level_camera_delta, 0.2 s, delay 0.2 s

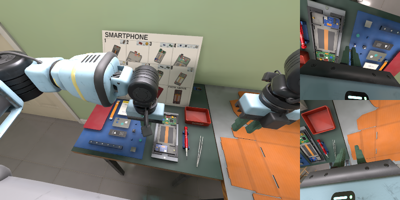R 284 324 173, 0 100 0, 99 0 -17, 30. L -13 397 216, 0 100 -1, -99 0 16, 7. Base. Head 9 49. Camera 442, 0 75 66, 100 0 0

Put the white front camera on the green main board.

R500500500 L573500543501500500499 B500500500
